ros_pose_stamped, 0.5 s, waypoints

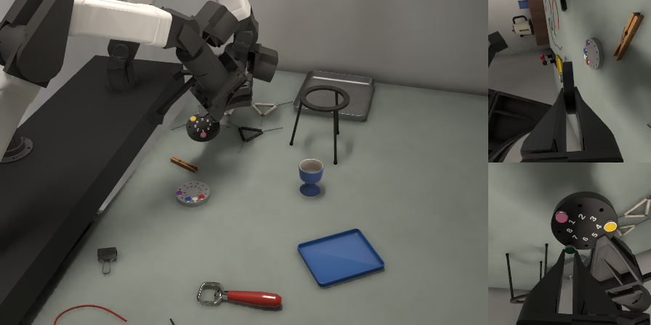R 331 168 128, 22 51 -83, -73 65 21, 11. L 293 194 108, 10 -94 -32, -2 32 -95, 12. Camera 647 -751 728, -22 77 -60, 97 25 -3
right_pose: {position: {x: 0.3312, y: 0.1684, z: 0.1279}, orientation: {x: -0.365, y: 0.885, z: 0.205, w: 0.206}}
right_gripper: {position: 0.0110}
left_pose: {position: {x: 0.2934, y: 0.1945, z: 0.1084}, orientation: {x: -0.035, y: 0.811, z: -0.583, w: 0.033}}
left_gripper: {position: 0.0116}

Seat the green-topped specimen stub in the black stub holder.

right_pose: {position: {x: 0.3343, y: 0.1708, z: 0.1287}, orientation: {x: -0.364, y: 0.885, z: 0.200, w: 0.210}}
right_gripper: {position: 0.0010}
left_pose: {position: {x: 0.2936, y: 0.1944, z: 0.1085}, orientation: {x: -0.036, y: 0.810, z: -0.584, w: 0.034}}
left_gripper: {position: 0.0016}
